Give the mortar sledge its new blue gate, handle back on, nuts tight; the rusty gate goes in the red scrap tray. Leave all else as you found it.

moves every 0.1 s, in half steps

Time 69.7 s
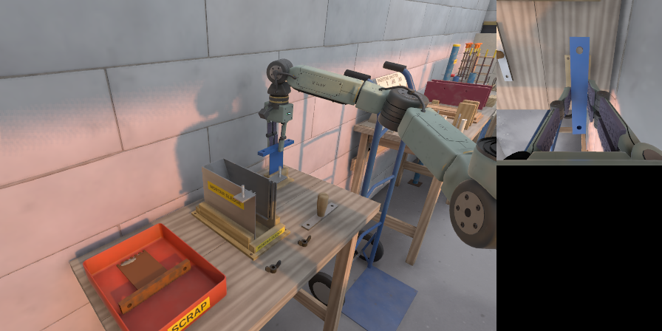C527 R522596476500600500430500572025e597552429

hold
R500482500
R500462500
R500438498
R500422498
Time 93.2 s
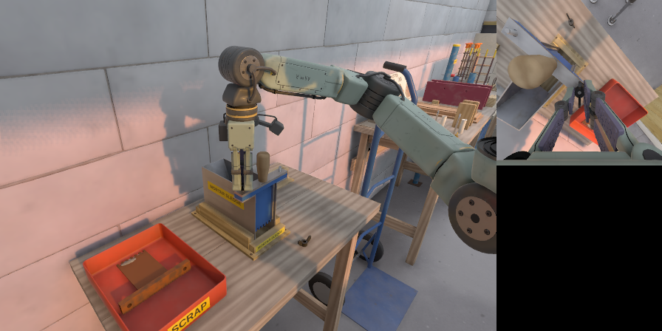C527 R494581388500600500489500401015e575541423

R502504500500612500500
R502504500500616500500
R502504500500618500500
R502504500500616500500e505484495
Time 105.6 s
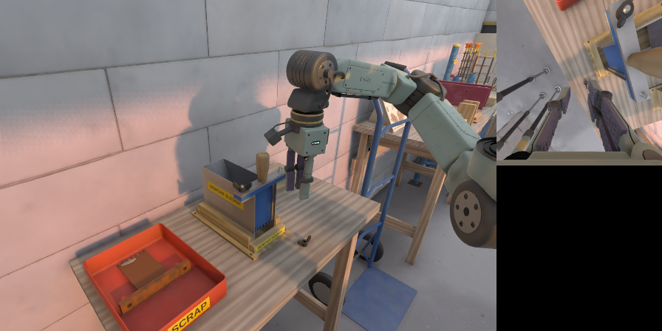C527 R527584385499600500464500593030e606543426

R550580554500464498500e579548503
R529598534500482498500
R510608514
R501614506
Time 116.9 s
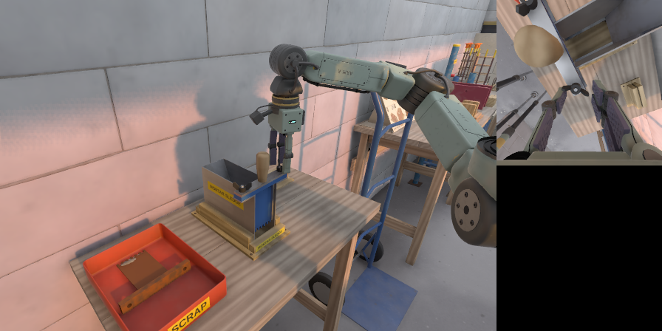C527 R517582412500600500466500594044e606541425

R444500491498476500500
R449500510498478500500
R460500528500478500500
R477500541500478500500
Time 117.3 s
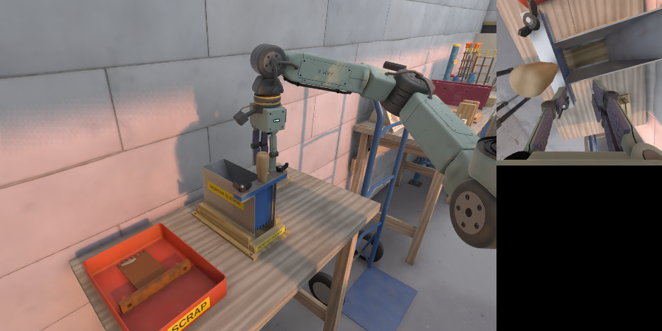C527 R508582415501600500451501587044e595541426

R494502545500478502500
R518502539500478502500
R532500531502478501500e537496499
R541500517502478500500e548480492
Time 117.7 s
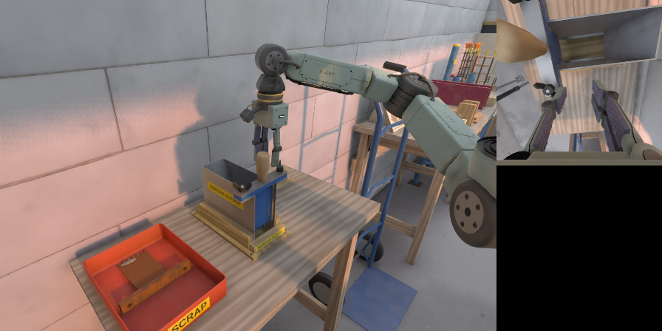C527 R512582422500600500438500578044e598543427

R545500497500478500500e548482492
R537500476500478500500
R527500460500476500500
R508500451500476498500
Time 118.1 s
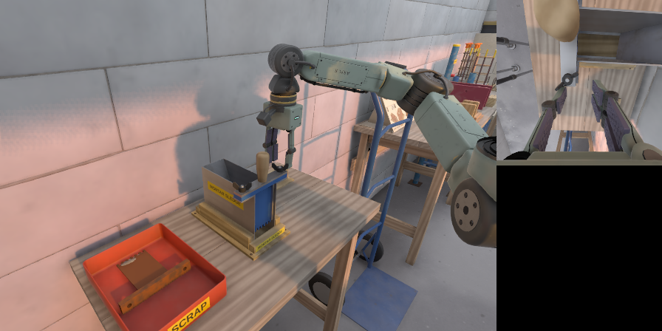C527 R519582417500600500426500567044e606541426

R490500449500478498500
R469500456500478500500
R461500468498480500500
R471500482498486500500
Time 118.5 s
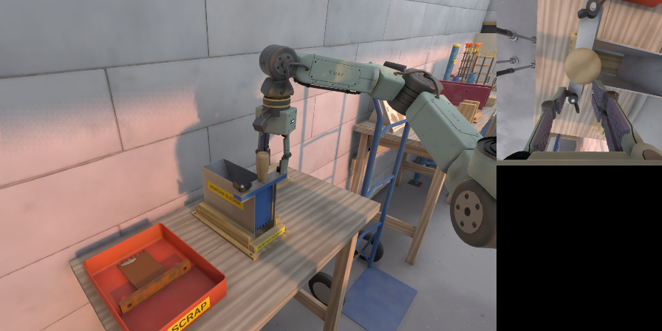C527 R513582409500600500416500555044e600541426

hold
hold
hold
hold
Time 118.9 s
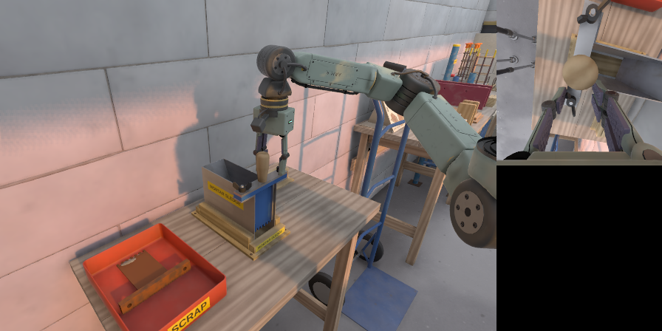C527 R512582409500600500416500554044e599541426

R484500502
R468500506
R465502515
R472502528
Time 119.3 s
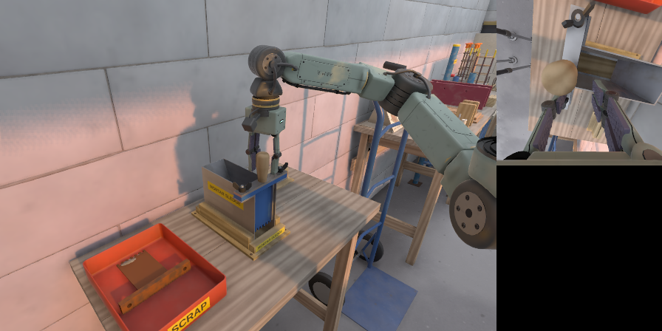C527 R507582411500600499416501554044e594541426

R487500538
R500500541
R516500539
R527500533
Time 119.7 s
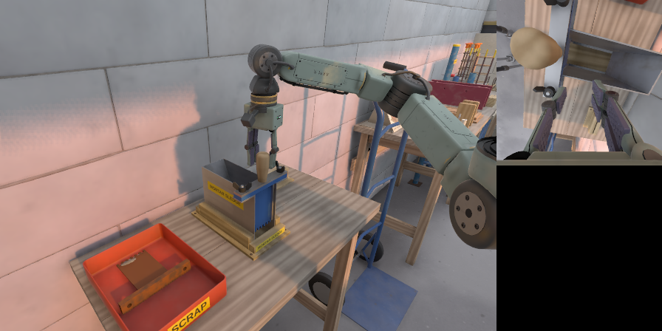C527 R507582419500600499416500554044e594542426

R534500522
R539500509
R537500493
R532496480500500500494
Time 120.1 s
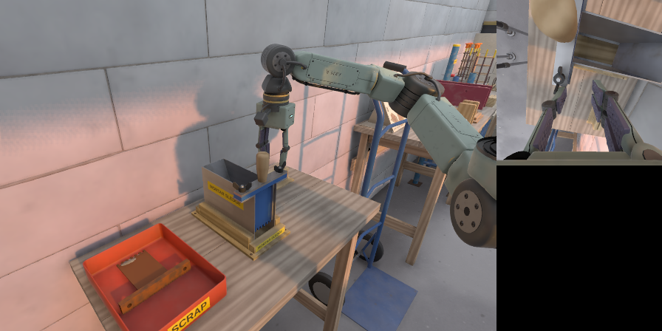C527 R515582420500600500416500554043e602543426

R519474477
R511454477500498498500
R506462468500486498500
R506486457500468500500
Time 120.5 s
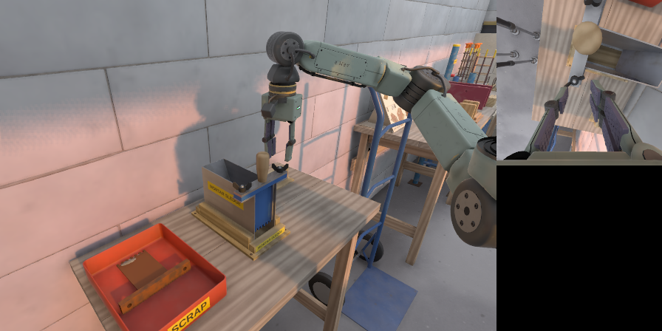C527 R517575414500600500412500548038e603539425

R505500470500444500500e503494497
R503502489500424500500e501496498
R500500500500414500500e498500500
R499500502500410500500e498500500
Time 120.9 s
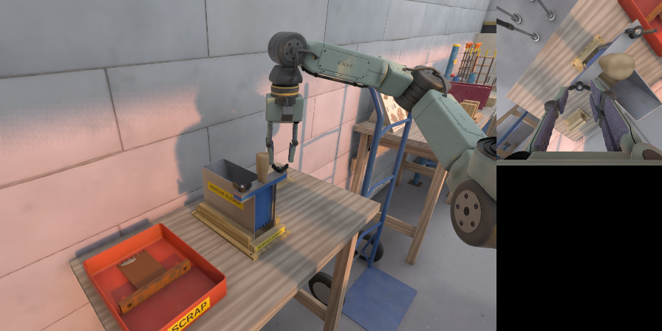C527 R518575411500600500400500495038e604539425

R500500502500410498500
R500500500500410498500e498502500
R498500500500410500500e500496498
R500500500500414500500e500500500
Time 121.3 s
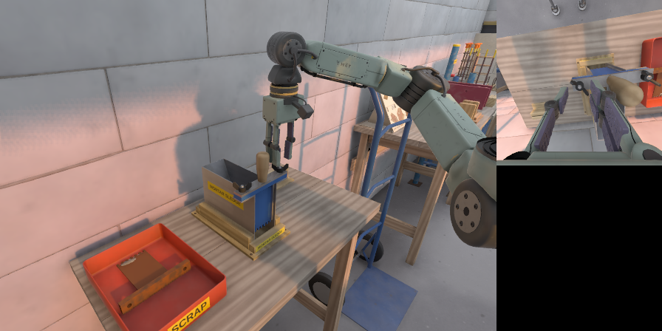C527 R518575411500600500424500436038e603539425

R500506500500430500500e504498499
R500514500500448500500e506496499
R500528500500458500500e505510503
R500538500500470500470
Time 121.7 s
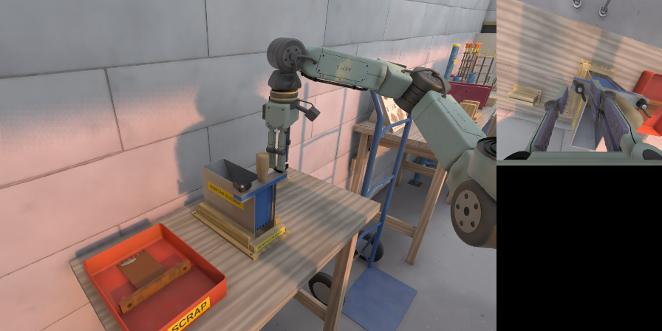C527 R518580411500600500453500412038e604540425

R500530500500518500500
R500510500500570500500
R500500500500598500500
R502498501500604500500
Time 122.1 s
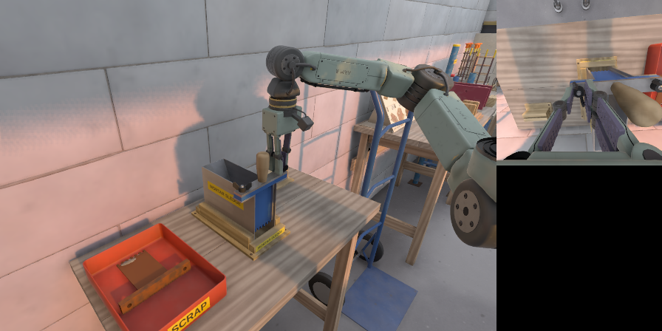C527 R518582411501600500417501444016e605538425

R504498499500606500500
R501498498500606500500e506480492
R501498498500604500500e503488495
R500498498500604500500e500504502
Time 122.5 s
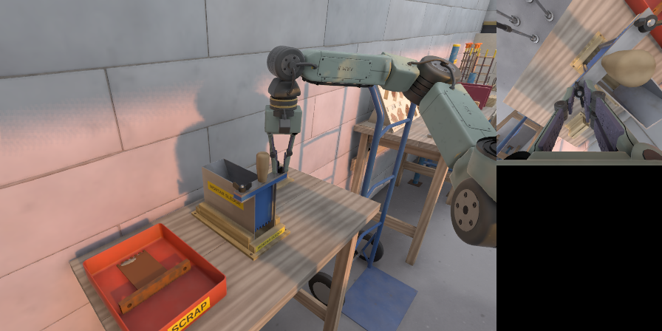C527 R518582411500600500401500516015e606534423

R500498498500604500500e504498499
R500498498500602500500e499506502
R500498498500584500500e499504502
R500498498500570500500
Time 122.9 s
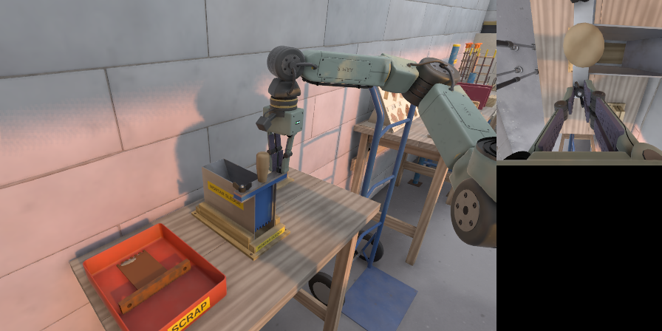C527 R518582411500600500431501572015e606534423

R498498499500562500500e501488496
R498498499500558500500e499506502
R498498499500540502500
hold
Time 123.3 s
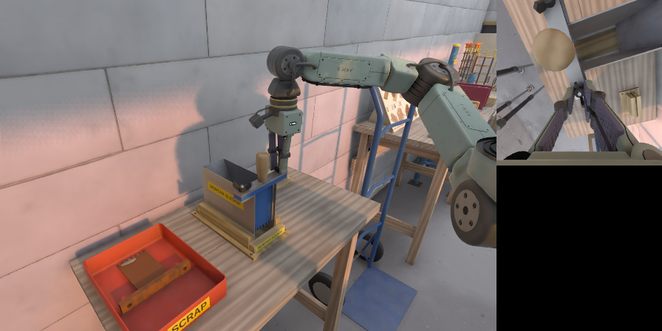C527 R518582411500600499456501590015e606535423

hold
hold
R498498499502504501514
hold
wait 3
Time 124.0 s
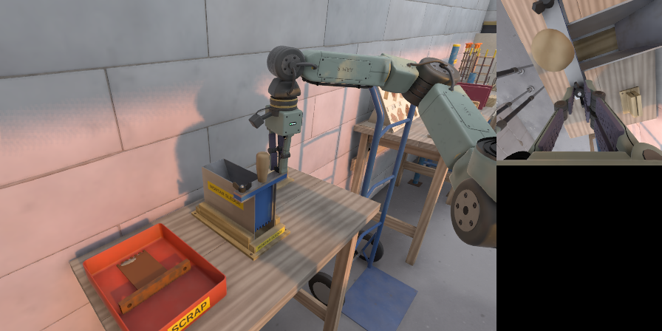C527 R518582411500600500456501590015e606534423

hold
R500500500500502500500
hold
R500492502
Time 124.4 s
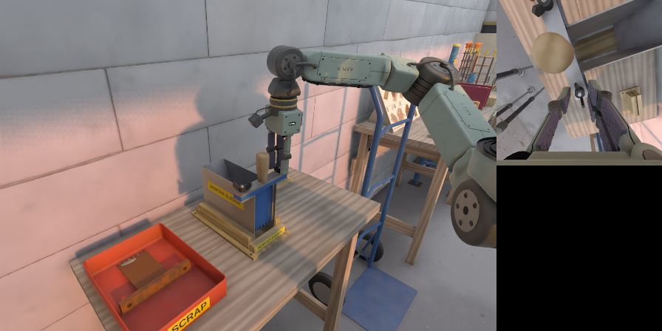C527 R518582411500600500458500591030e606534423

R500476500
R506452501
R518428500
R541422498
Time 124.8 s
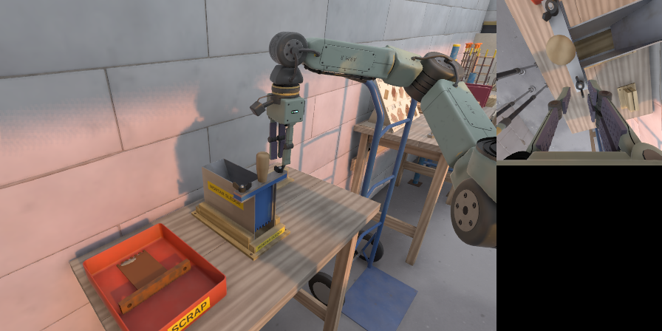C527 R519573411500600500458500591030e607531421

R565434498
R572454501
R556472501
R533486500
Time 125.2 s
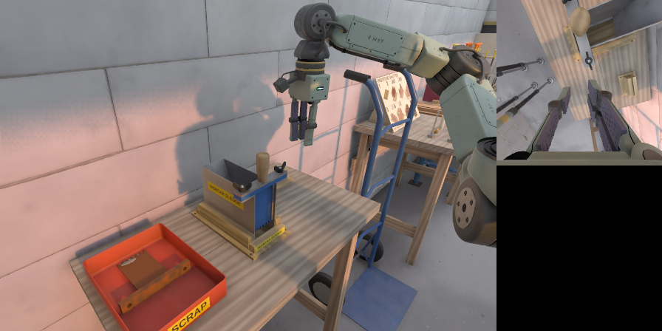C527 R532562411499600500458500591030e618528418

hold
hold
hold
R500500500
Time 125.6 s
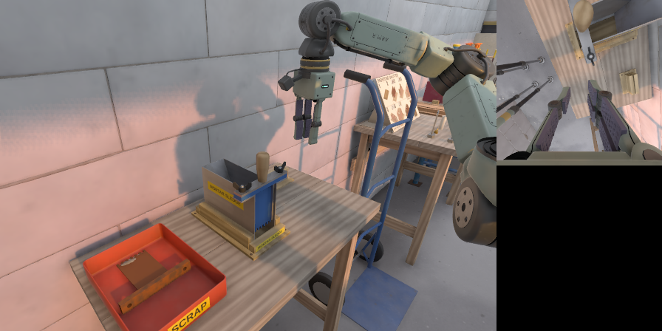C527 R533562411500600500458500591030e619528417

hold
hold
hold
hold
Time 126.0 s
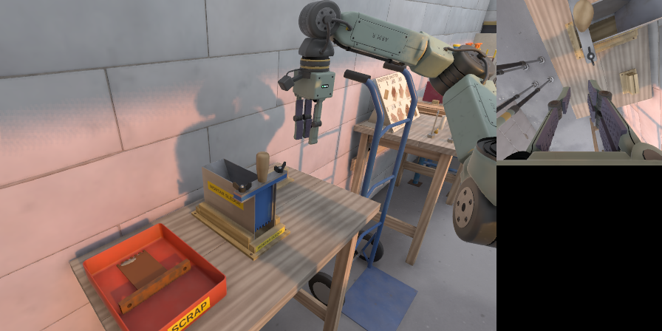C527 R534562411500600500458500591030e619528417

hold
hold
hold
hold
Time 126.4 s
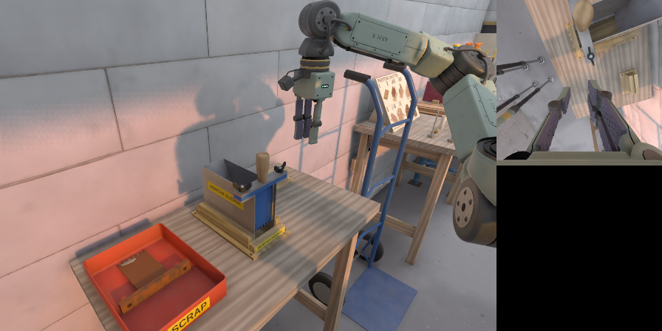C527 R533562411500600500458500591030e619528417

done
